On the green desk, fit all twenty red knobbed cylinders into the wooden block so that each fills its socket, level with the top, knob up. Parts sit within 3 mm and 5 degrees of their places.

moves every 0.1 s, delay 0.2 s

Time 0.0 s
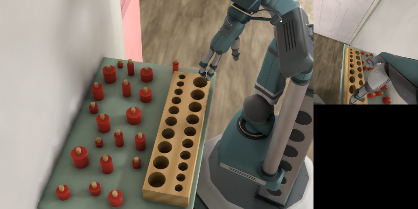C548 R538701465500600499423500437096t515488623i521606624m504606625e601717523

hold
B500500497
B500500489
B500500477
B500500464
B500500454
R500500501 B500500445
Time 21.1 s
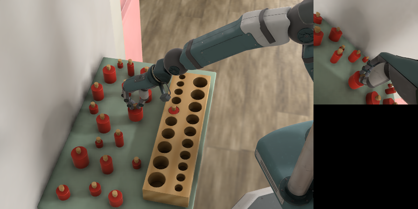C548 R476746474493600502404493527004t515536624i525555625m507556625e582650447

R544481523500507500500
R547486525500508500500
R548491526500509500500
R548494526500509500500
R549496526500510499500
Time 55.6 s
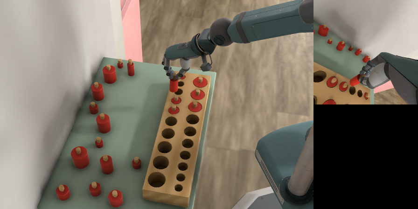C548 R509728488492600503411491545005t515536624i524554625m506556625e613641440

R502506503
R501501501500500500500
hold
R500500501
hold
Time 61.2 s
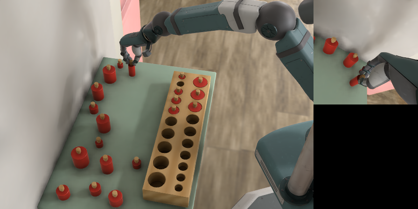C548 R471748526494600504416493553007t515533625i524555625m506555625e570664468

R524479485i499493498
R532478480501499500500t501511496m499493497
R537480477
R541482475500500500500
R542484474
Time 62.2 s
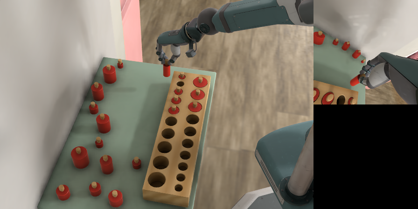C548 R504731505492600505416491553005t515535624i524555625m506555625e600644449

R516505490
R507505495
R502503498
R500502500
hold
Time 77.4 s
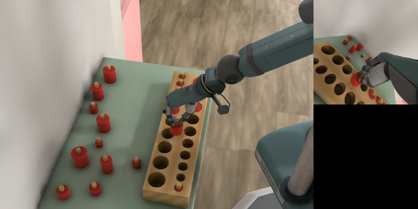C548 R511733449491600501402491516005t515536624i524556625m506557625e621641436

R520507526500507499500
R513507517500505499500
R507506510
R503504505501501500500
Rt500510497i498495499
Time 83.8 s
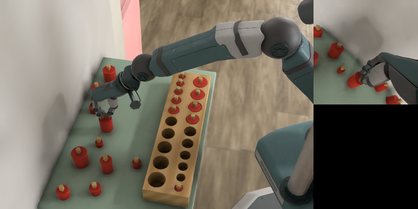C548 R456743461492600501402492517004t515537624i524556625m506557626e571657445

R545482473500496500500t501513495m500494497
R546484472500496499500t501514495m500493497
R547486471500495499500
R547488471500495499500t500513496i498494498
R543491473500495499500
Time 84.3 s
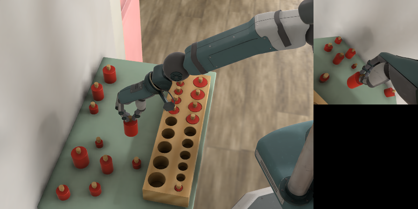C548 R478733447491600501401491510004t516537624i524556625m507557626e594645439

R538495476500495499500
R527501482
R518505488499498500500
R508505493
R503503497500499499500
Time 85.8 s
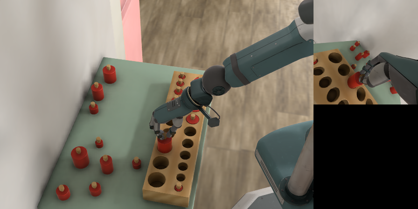C548 R498736435492600503400492497005t515537624i523556625m507557626e608642437

R500518500
R501513500
R501509500t500510497i499496499m499495498
R500505500t500503499i500499499m500498499
R500503500t500499500i500501500m500501500
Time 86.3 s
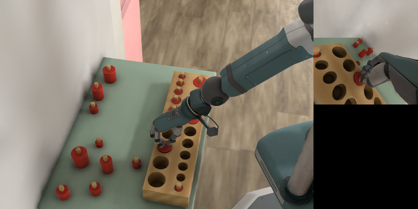C548 R498746434492600503400492497005t515537624i523556625m507557626e602643437

Rt500497500i500503500m500503500
Rt500495500i500505500m500505500
Rt500492500i500508500m500509500
Rt500494500i500507500
Rt500497500i500504500m500504500
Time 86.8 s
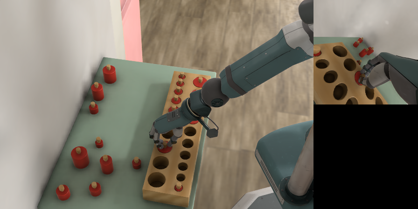C548 R498747434492600503400492497015t515532625i524561625m507562626e602643437

R500498500i500501500
R498491500m500499500
R494483499
R482479496
R470481493500499500500
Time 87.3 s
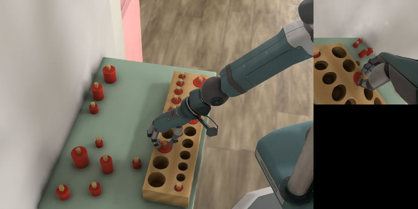C548 R497743434491600503400492497022t515528625i524565625m507566626e603643437

R459488490499499500500
R452496489499499500500
R449502488499499500500
R450506488
R454507489499500501500
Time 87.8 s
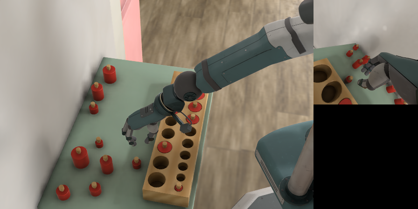C548 R478738430492600501400492496022t515528625i524565625m507565626e591646436

R460508490499500501500
R471508493
R481507495
R491504498
R496503499
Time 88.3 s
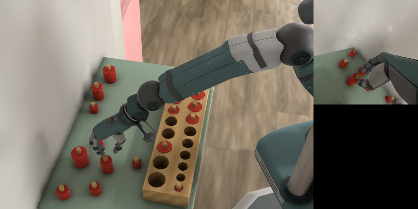C548 R457742425492600500400492495022t515528625i524565625m507565626e570657434

R499502500500500500500
hold
hold
R501508500t500505500i500495500m500494500
R501515500
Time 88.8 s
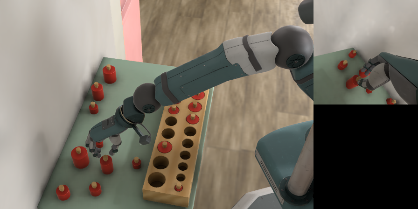C548 R456743425492600500400492495022t515528625i524565625m507565626e569657434

R501516500t500505500i500495500m500494500
R500510500t500505500i500495500m500494500
R500505500t500505500i500495500m500499500
Rt500505500i500495500
Rt500499500i500495500
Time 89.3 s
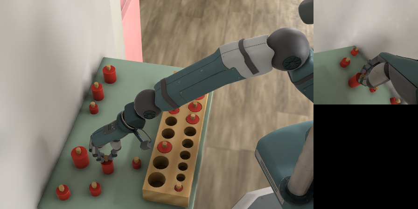C548 R456749425492600500400492495008t515535625i524558626m507558626e567659434

Rt500504498i500498499m500496498
Rt501509497i499497498m500493498
R501500501t501515495i499495497m499492497
R502493502t501510497i499496498m499495498
R504486503
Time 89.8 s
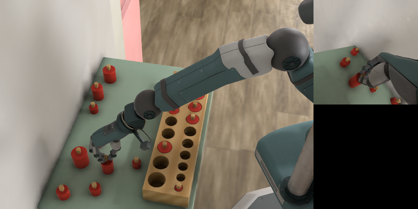C548 R456749425492600500400492495005t516536624i524556625m507557625e567659434

R512479508500501500500
R520476514500503500500
R529476520500504500500
R535479524500504500500t500510497
R538483527500505500500t500511497i499495499m500495498
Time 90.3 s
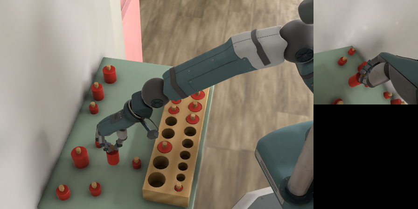C548 R464739431492600500400492499005t516536624i524556625m506557625e577652436

R539486528500506500500t500513496i499494498m500494498
R539489529500506500500
R539490530500506500500i498494498m500493497
R540491530500507499500
R540493530500507499500
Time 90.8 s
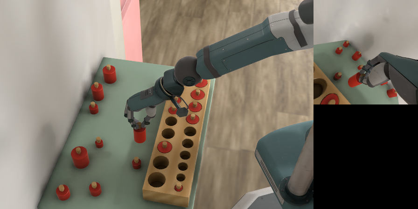C548 R483732443491600500401491508004t515537624i524556625m506557626e594645438

R537496528501507499500
R532500524501506499500
R523504518500505499500
R514506512500503500500
R507505508
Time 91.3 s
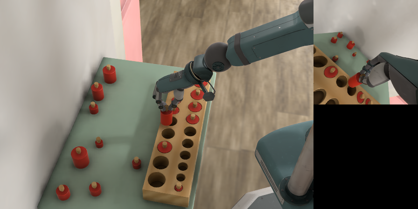C548 R502730457491600501403491520005t515537624i523557625m506557626e613641438

R503503504
R501502501500500499500
hold
hold
hold
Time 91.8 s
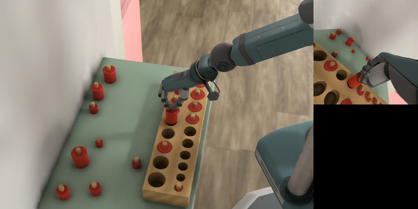C548 R504732459492600502403492522005t515537624i523557625m506557626e614641438

R499502501501499500500
R499506501502498500500
R499510500
R500512500
R500516500
R500519500
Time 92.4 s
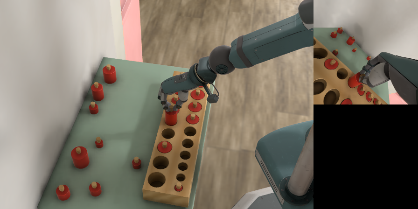C548 R504736459492600503402491520005t515537624i523557625m506557626e611641439

R500520500
R500518500
R500513500
R501509500t500509497i499495498m500495497
R501505500t500503499i500498499m500498499
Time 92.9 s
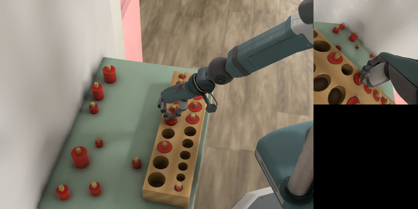C548 R504745459492600503402491520005t515537624i523556625m506557626e607642440

R500502500t500499500i500501500m500501500
R500501500t500497500i500504500m500503500
Rt500495500i500505500m500505500
Rt500492500i500508500m500508500
Rt500494500i500507500m500508500
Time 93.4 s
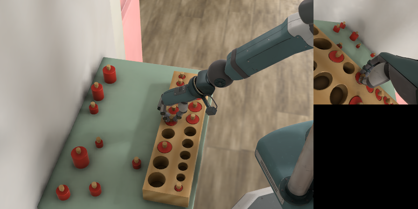C548 R504747459492600503402491520011t515534624i524560625m507560625e605642440

Rt500497500i500504500m500504500
R500498500i500501500m500500499
R498490499i500499500m500498500
R494482498500499500500
R481479496500498500500
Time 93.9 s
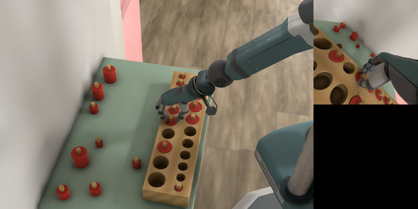C548 R504746459492600503402491520022t515528624i524566625m507566625e605642440

R467480494500497500500
R455490491499497500500
R449500489499497500500
R446508487499496500500
R446512487500496500500
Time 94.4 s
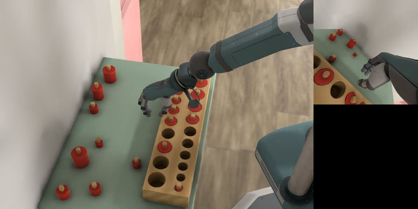C548 R485738455492600502401492515021t515528625i524565625m507565625e594645441

R447515487500497501500
R448516488499498501500
R452516489499498501500
R459515491
R470512493500499501500
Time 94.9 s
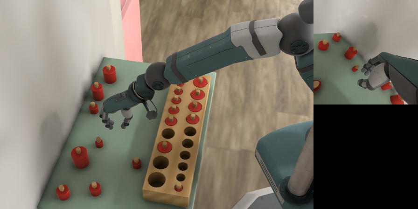C548 R458746450493600501401493510021t515528625i524565625m507565625e570657442

R480510495500499501500
R490507497
R496504499
hold
hold
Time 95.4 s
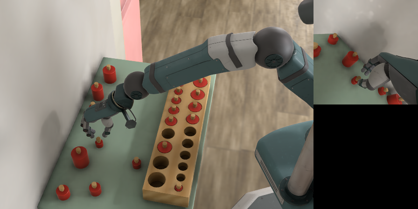C548 R448750448493600501401493508021t515528625i524565625m507565625e561664442

R500500500
hold
R500501500t500505500i500496500m500495500
R501508500
R501515500t500505500i500495500m500495500
R500515500t500505500i500495500m500494500
R500510500t500505500i500495500m500495500
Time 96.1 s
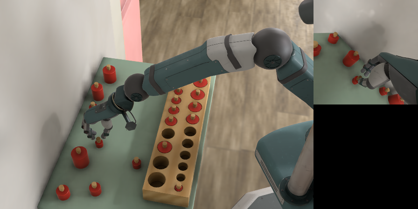C548 R448754447492600501401492508013t515533625i524561625m507560625e560665442

R500506500t500505500i500495500m500494500
Rt500499500i500495500m500500499
Rt500504498i500499499m500497498
Rt500510496i499497498m499496497
Rt501515495i499496498m499493498
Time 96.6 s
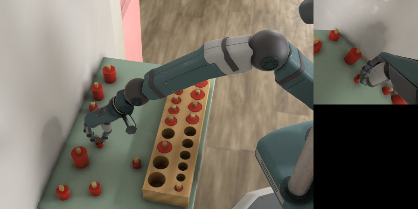C548 R448756448492600501401492508007t515534625i524556626m507557626e559666442

R501501500m499493498
R502494499i499495498
R506487497
R514480491500499500500t501510497m500494497
R523477485500498500500t500508498i499496499m500495498
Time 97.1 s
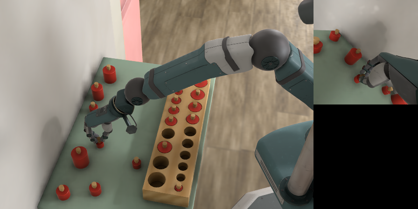C548 R449754447492600501401492508004t516537624i524557625m506556626e561665441

R532478480500497500500
R538481477500496500500t500510497
R542484474500495500500t501511496m500494497
R542487474500495500500t501513496i499495498
R542490473500495500500m499493497
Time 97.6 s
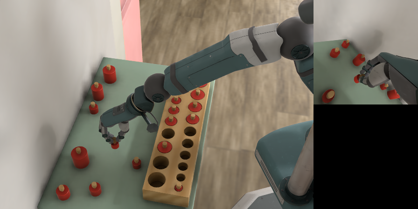C548 R463744438491600500400491503005t516536624i524556625m506556626e573655438

R543491472500494499500
R543492472500494499500
R543492472500494499500i498494498
R543494472500493499500
R543495472500493500500
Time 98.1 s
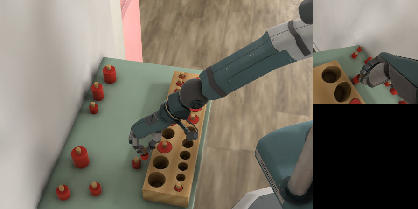C548 R486739424491600500401491493004t516537624i524557625m506556626e593645435

R540498474500493500500
R535500477500494499500
R524504482499495499500
R515506488
R508506493500498499500t499510496i499495498m500495497
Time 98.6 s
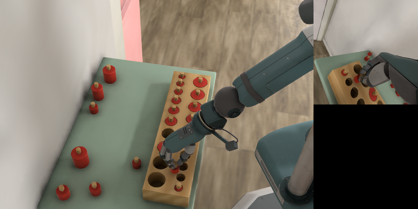C548 R507738410491600499402491480004t516537624i523557625m506556626e612641435

R503503496t499508497i499496498
R501502498
Rm500496498
hold
hold
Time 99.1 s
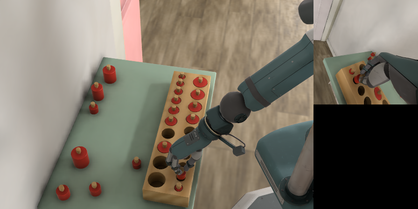C548 R509740409492600498403491478005t515536624i523557625m506556625e613641435

R499501500501499500500
R499503500502498499500
R499506499
R500507499
R500509500
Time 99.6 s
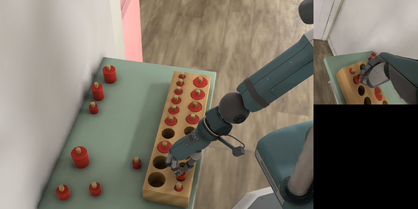C548 R509742408493600500403493477005t515536624i523557625m506556625e611641435

R500509500
R500508500
R500506500t500507498i500497499m500497499
R500504500t500502500i500499500m500499500
R500502500t500499500i500501500m500501500
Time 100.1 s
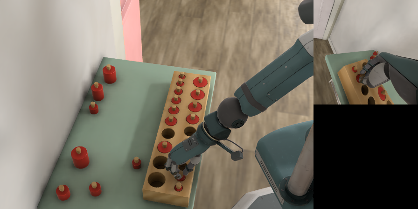C548 R509746408493600500403493476005t515536624i523557625m506556625e608642434

Rt500497500i500503500m500503500
Rt500495500i500505500m500505500
Rt500493500i500508500m500508500
Rt500495500i500505500
hold
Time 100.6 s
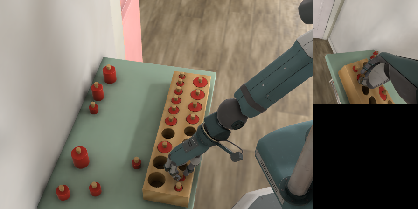C548 R509746408493600500403493477015t515531624i524562625m506561625e608642434

R500499500m501501500
R499492500
R495484500
R484479500
R472479499500501500500
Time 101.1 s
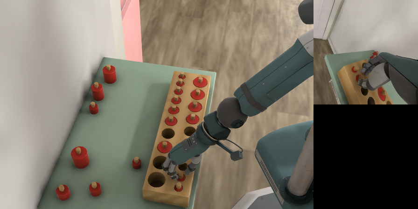C548 R508743408492600500403493477021t515528624i524564625m507565625e609642434

R460487498500502500500
R453495499499503500500
R450503499
R451507498500502501500
R451510498499502501500
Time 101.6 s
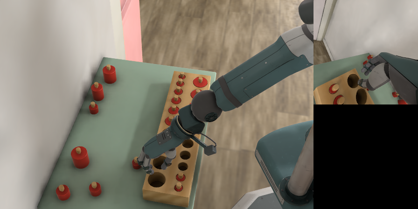C548 R487738408493600500402493480021t515528624i524564625m507565625e594645432

R451511499499502501500
R451513499499502501500
R452513499
R457513498499501501500
R464512499499501501500
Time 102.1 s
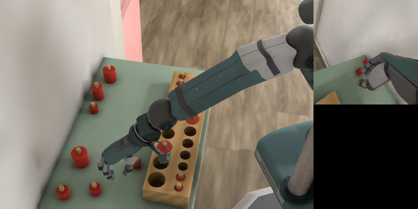C548 R461744407493600499402493483021t515528624i524564625m507565625e571656429

R474510499
R484509500
R493505500500500501500
hold
hold
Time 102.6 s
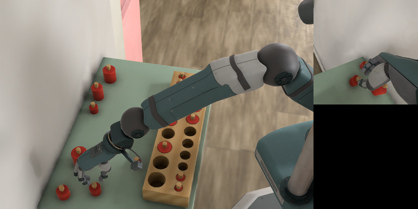C548 R448749407493600499401493485021t515528624i524564625m507565625e561665428

hold
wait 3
R500508500t500505500i500497501m500495500
R500516501
R500517501t500505500i500496500m500495500
R501511500t500505500i500494500m500495500
